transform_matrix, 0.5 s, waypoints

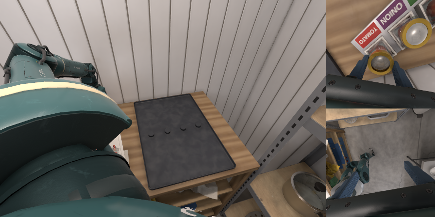R 113 -427 437, 0 0 -100, -34 -94 0, 110. L 217 750 101, -1 1 -100, -54 84 1, 56. Base. Head 50 42. Camera 83 64 634, 48 57 -67, 77 -64 0
right matrix: 0.942 -0.336 -0.002 0.113 -0.336 -0.942 0.000 -0.427 -0.002 0.001 -1.000 0.437; gripper: 0.110
left matrix: -0.841 -0.541 -0.007 0.217 -0.541 0.841 0.005 0.750 0.003 0.008 -1.000 0.101; gripper: 0.056
base: 0.000 0.000 0.000
head: 0.872 0.731

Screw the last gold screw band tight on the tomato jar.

left matrix: -0.841 -0.541 -0.007 0.217 -0.541 0.841 0.005 0.750 0.003 0.008 -1.000 0.096; gripper: 0.046
head: 0.870 0.731
